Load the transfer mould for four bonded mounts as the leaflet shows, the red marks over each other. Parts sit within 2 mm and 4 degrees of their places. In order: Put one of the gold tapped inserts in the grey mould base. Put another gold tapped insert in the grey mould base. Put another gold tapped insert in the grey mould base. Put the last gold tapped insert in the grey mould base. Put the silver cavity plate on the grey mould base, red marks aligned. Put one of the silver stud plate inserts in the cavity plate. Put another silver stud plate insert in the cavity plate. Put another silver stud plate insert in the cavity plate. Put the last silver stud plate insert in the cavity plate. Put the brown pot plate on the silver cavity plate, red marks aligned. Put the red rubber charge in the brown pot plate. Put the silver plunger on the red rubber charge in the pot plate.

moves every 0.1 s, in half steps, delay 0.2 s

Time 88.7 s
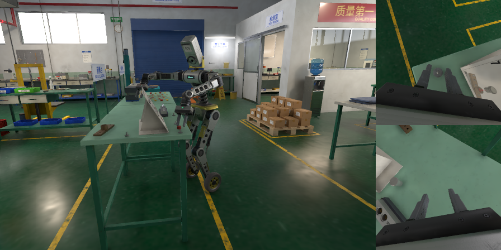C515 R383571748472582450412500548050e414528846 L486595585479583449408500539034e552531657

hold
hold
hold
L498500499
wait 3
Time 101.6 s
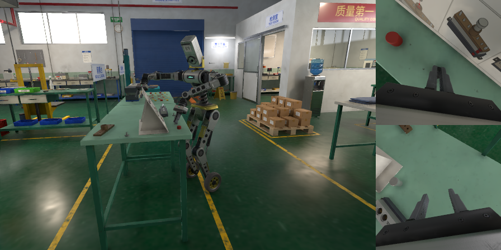C515 R383571748472582450412500548050e414528846 L474604641461587469437500578008e562529658

L488440533500506500500
L479444562500512500500
L471460589500518500500e475484498
L464470603500520500500e463482495
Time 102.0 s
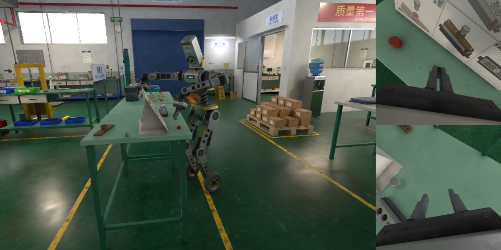C515 R383571748472582450412500548050e414528846 L472595646460586470439500579008e563527658

L465474606500520500500e456488495
L466476604500520500500e450490496
L466478604500518500500e442488498
L463478605500518500500e433486500
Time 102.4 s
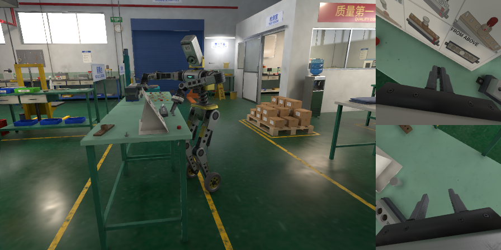C515 R383571748472582450412500548050e414528846 L465589667456586475451500587008e557524657

L465480606500520500500e425486506
L465480606502520501500e421486511
L465484606502520501500e418488516
L464488608500520500500e412488522
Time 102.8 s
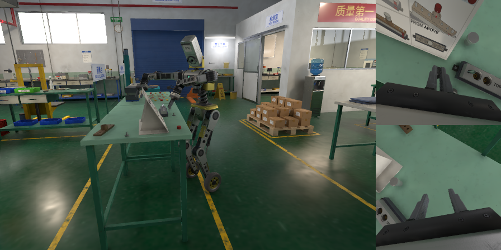C515 R383571748472582450412500548050e414528846 L458584689453586481464500593008e542521658

L464490608500520500500
L467492607500518500500
L467494607500518500500
L465498606500520500500e412498551
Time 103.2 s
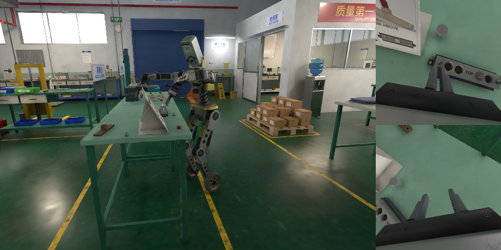C515 R383571748472582450412500548050e414528846 L450582712451586489478500597008e524519662

L465500606502520501500e418498557
L467500607502520501500e423500560
L468500605500520500500e428506563
L470506590500518500500e441506562
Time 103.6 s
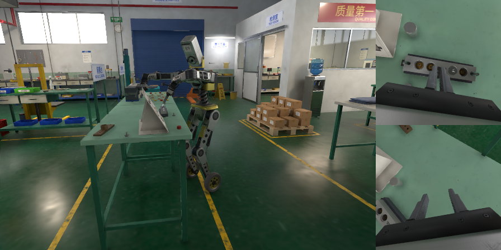C515 R383571748472582450412500548050e414528846 L443581735450586496491500600008e505519673

L478518571500514500500
L485528545502508501500
L491534525502504501500
L495534511
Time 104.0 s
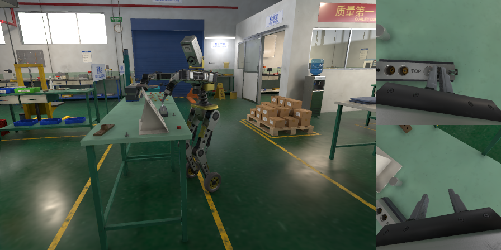C515 R383571748472582450412500548050e414528846 L437584753450587501503500600008e492520686

L500526504
L502514501
hold
hold
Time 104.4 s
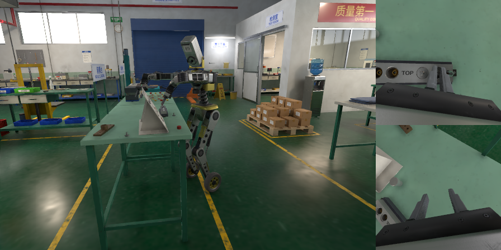C515 R383571748472582450412500548050e414528846 L436590755450586502504500600008e489525688

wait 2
L501504498
L501510498
L501516498
L501518498
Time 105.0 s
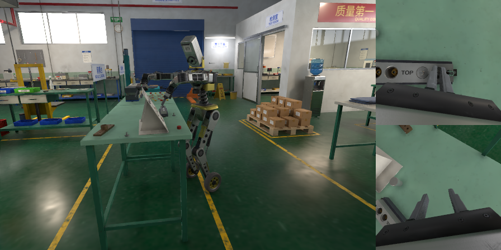C515 R383571748472582450412500548050e414528846 L436591755450586502504500600008e489525688

L500520500
L500524500
L500524500
hold
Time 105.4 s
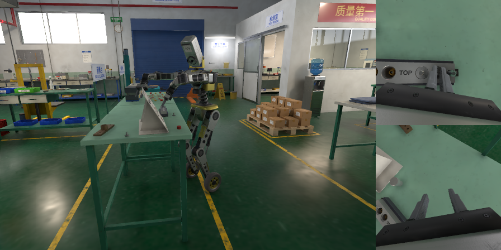C515 R384571748472582450412500548050e414528846 L436593755449586502504500600008e489527688

L501518498
L501510498
hold
hold
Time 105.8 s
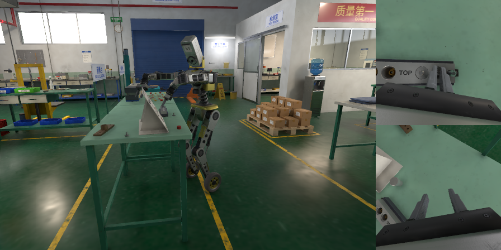C515 R384571748472582450412500548050e414528846 L436593755448585502504500600008e489528688

hold
hold
L500510500499500497511
hold
L500508500
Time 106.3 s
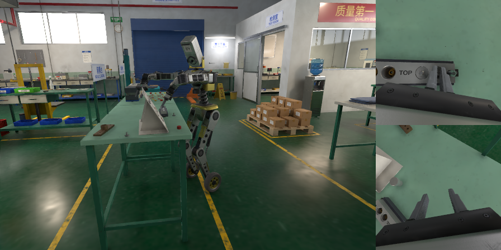C515 R384571748472582450412500548050e414528846 L436593755448586502504500600008e489528688

hold
L498500499
L498478499
R502500497 L500454496500500500531e504466498
R512500482500506500500 L509444475500496500500
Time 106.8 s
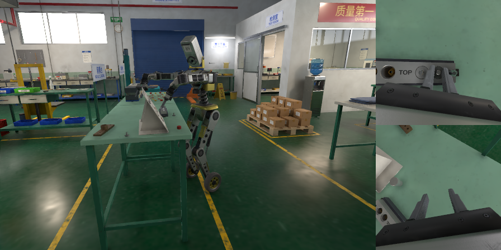C515 R384571748472582450412500548050e414528846 L437594755449586502504500600019e489528688

R526502464500514500500 L519448448499492502500
R539504447500522500500 L529456421500488504500
R545504438500526500500 L535462406500486504500
R541502441498524499500 L537466398500484504500e582474432
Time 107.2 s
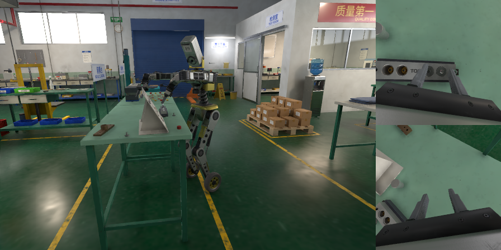C515 R386571745470582451415500552050e413528843 L438584749449586500501500600050e493521684

R533502452498520499500 L536466400500484504500
R521502471500514500500 L534470410500486504500
R513502484500508500500 L529474421498488503500
R504500493 L520482446499490502500
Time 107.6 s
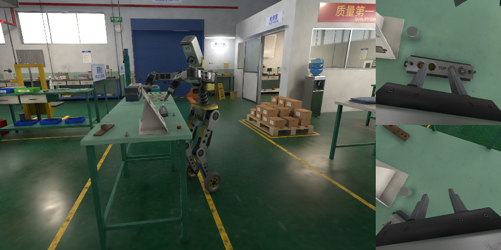C515 R394572733462582457425500566050e410528829 L446576729446584494490500600050e510516670

L511490469
R500500500500500500500 L504496486
hold
hold
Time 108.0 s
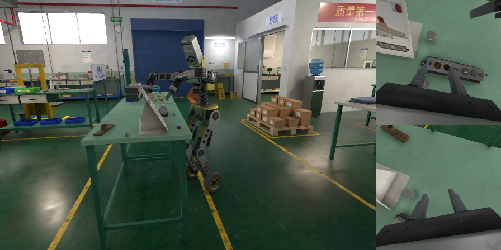C515 R396572731461582458427500569050e410528825 L451572717445583491483500599050e522515663

hold
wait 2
R498502499
hold
hold
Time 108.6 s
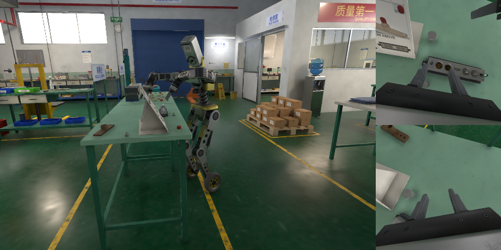C515 R396572731461582458427500569050e409528825 L451572716445583490483500599050e523515663

hold
B499500501
B493500507
B483500519
L503498499 B470499533
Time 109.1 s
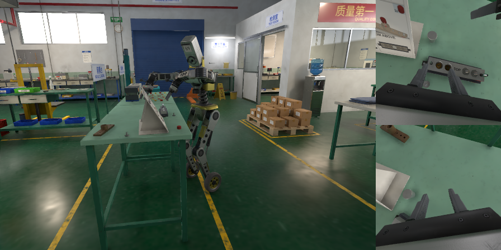C515 R396572730461582458427500569050e410528825 L451572716445583490483500599050e523515663

L504498500499498502500 B458498546
R503498499 L504498500 B449497557
R503498499 B442497566
B437496571
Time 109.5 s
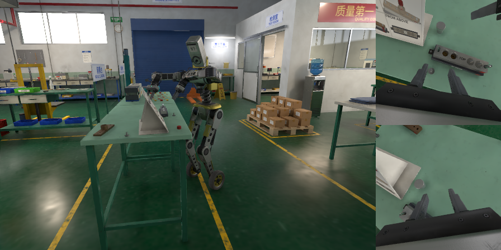C515 R413572725466582454420500560050e415528822 L470572717446583484472501596050e542515671

B434496574
B435496573
L500500500 B438496570
B443496565
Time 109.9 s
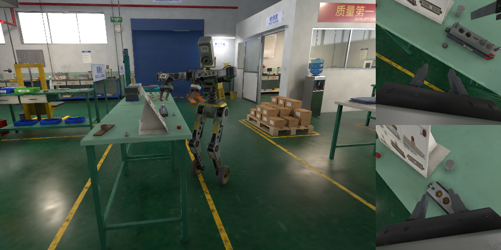C515 R448572721476582448409500542050e429528815 L505571724451583473452501588050e585515694

B450497557
L497500501 B460498546
B471499533
R497502498 B483499519
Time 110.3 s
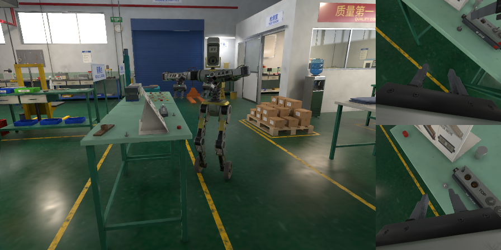C515 R479572723486582444403500525050e443528812 L534571737456583464437501578050e620515723

R496502500 L497502498 B496500508
B507500507
L497502498 B516500515
B524501527
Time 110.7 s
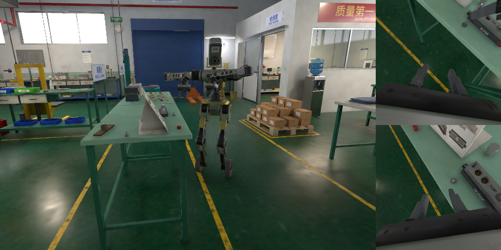C515 R486572724489582444402500520050e448528812 L541571741458582462433501574050e630515735

L501500498 B532502537
R502502497 B540502546
B547502554
B554503562
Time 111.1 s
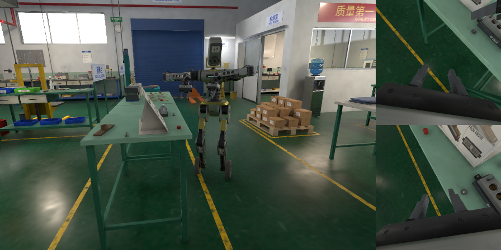C515 R493572707494582443401500511050e447528795 L546571728462583458427501568050e634515730

B559504568
B564504573
R503500499 L503500499 B568505577
B570505580
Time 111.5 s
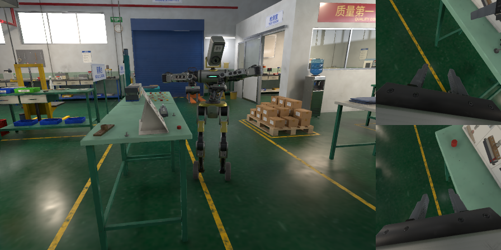C515 R512572672504582443400500493050e450528752 L560571703470583452416501554050e645515722

B571506582
B572506582
B571505581
B569505579
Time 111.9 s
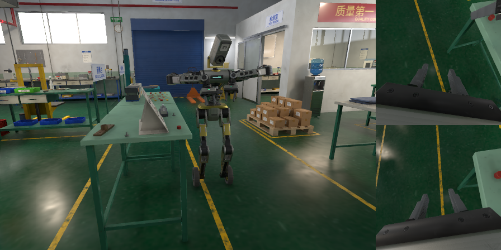C515 R546572634518582446405500469050e466528698 L585571676483583447405501532050e663515714

B565505575
B561504570
B556503564
B550502557
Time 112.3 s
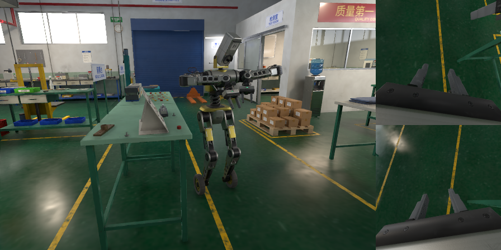C515 R586572606530582451414500448050e494528650 L614571655495583444400501510050e682515711

B544502550
L499500502 B536502541
R497498501 B528501532
L497500501 B519500522
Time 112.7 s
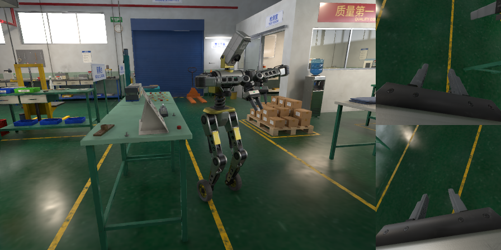C515 R617572592537582457424500435050e522528618 L637571645504583444400501493050e696515711

B510500512
R496500500 B503500503
B503500498
B506500495
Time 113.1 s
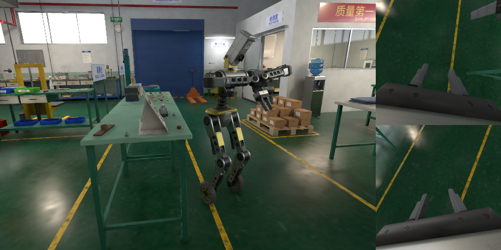C515 R628572588540582459428500431050e534528607 L646572643507583444401501488050e702515712

B511500494
B515500493
B520500491
B523500489
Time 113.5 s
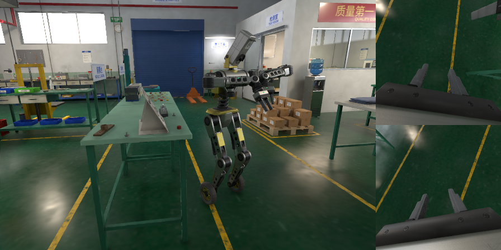C515 R628572585539582458427500432050e534528606 L646572640507583444401501489050e703515709

B526499487
B530499486
R500500500 B533499484
B537500482
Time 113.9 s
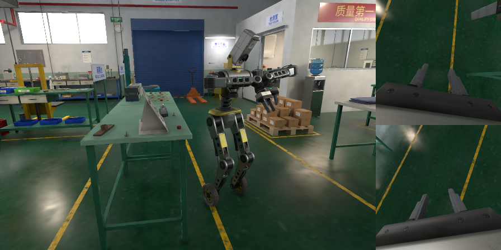C515 R628572575538582457424500435050e535528599 L649571629505583444400501492050e707515697

B540500480
L498500499500502500500 B543499478
B546499477
R498500499 B549499475
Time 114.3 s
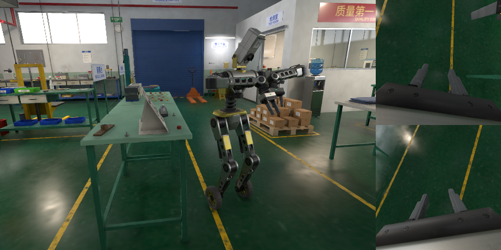C515 R629572559535582455421500439050e537528589 L652571612502583444400501498050e714515677

B552499474
B555498473
B558498472
B561498470
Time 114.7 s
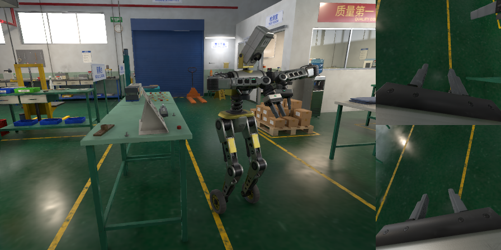C515 R628572538532582452417500445050e538528575 L654571589497583444400501506050e721515650

B563499469
B565498468
B566498467
B568498465
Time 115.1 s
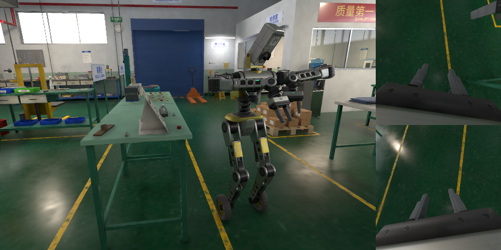C515 R624572512528582450412500452050e539528557 L656572560492583444401501515050e727515616

B570498464
B573497464
B574497464
B575498463
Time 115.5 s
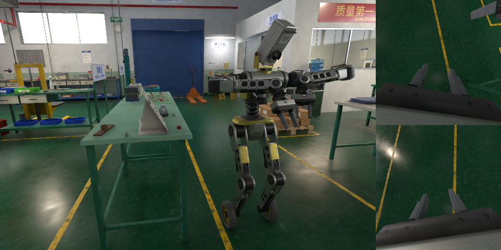C515 R617572484522582447408500462050e537528538 L653571528486583445403501525050e731515577

B575498462
B576497462
L498500499 B577497462
B578497461
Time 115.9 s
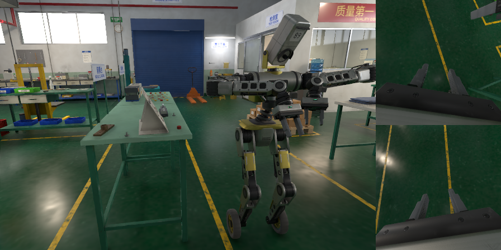C515 R607572454516582445404500472050e533528516 L648571494480583447407501536050e730515534

B578497461
B578497461
B578498461
B578498461
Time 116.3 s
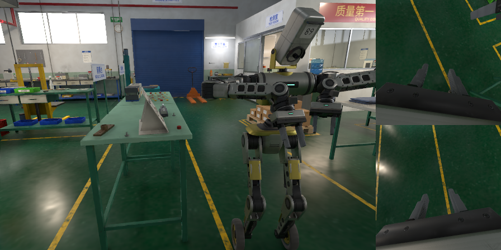C515 R592572424510582443401500483050e526528495 L637572459475583450411501546050e724515490

B578497462
B577497462
B576497462
B575498463
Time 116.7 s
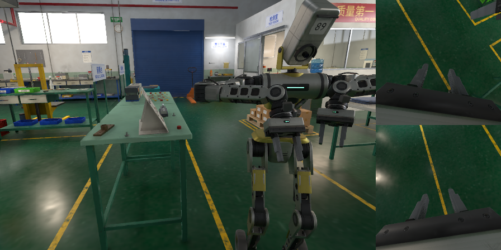C515 R575572396503582443400500495050e517528474 L623572425469583453417501556050e713515446

B573498464
B572498464
B571497464
B569497465
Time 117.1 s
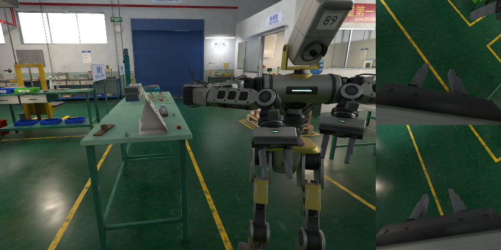C515 R555572371497582443400500506050e506528455 L607572395464583457424501565050e698515406

B567498467
B565498468
B563498469
B561499470
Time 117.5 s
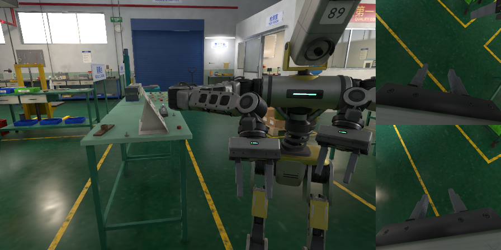C515 R534572350491582443401500516050e494528439 L588571369460583461431501572050e679515370

B558499471
B555499472
B552498474
B550499475
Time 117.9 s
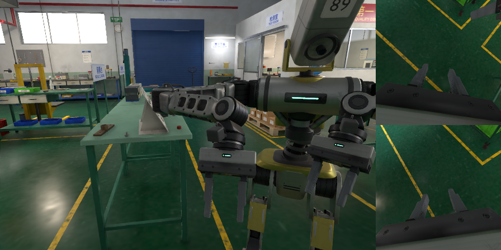C515 R515572334486582444403500525050e482528425 L570572348456583464438501578050e661515340

B547499477
B544499478
B540499480
B537500482
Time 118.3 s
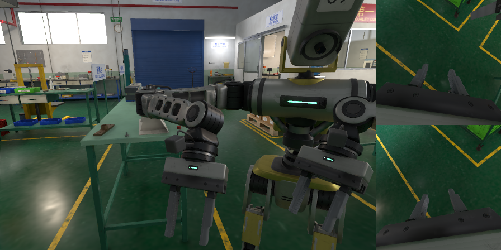C515 R498572322482582446405500532050e471528415 L554572332454583468443501582050e643515317

L503500499 B533500484
B530500485
B527499486
B523499488
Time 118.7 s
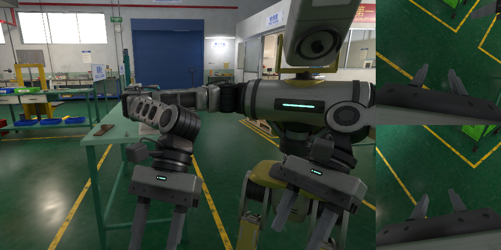C515 R485572314479582447407500537050e463528408 L541572321452583470448501585050e629515301

R501500498 B519500491
B515500493
B512500494
B508500496
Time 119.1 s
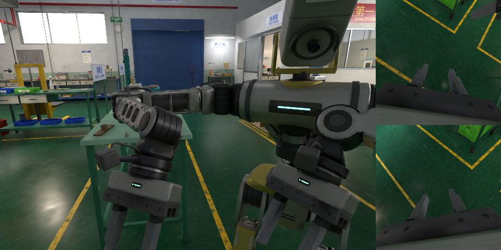C515 R476572310478582447408500540050e457528404 L533572315451583472451501587050e620515291

hold
hold
hold
hold
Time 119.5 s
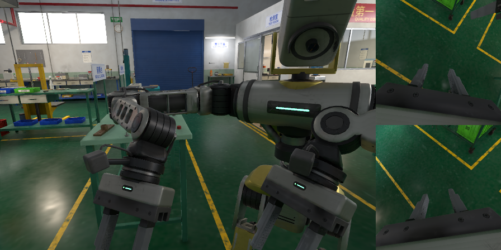C515 R474572308477582448409500540050e455528402 L531572313451583472451501587050e616515287

hold
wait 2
B501500497
B503500493
B506500488
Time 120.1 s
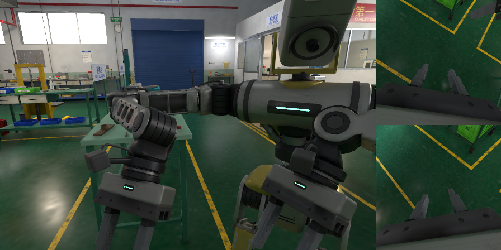C515 R474572308477582447409500540050e455528402 L531572313451583472451501587050e617515287

B508500483
B510500478
R499500502 B512500474
B514499470
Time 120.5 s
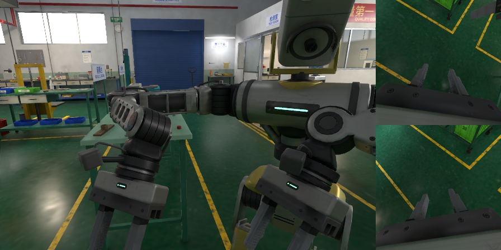C515 R470572310475582448410500543050e454528404 L527572313450583474454501589050e612515285

B517499465
L497500501 B519499460
B521500456
B522499452
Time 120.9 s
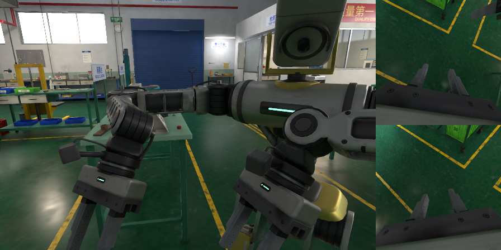C515 R459572316471582451414500551050e451528411 L516572313448583478462501593050e598515278

B524499448
B526498444
B528498440
R499500502 B529498436
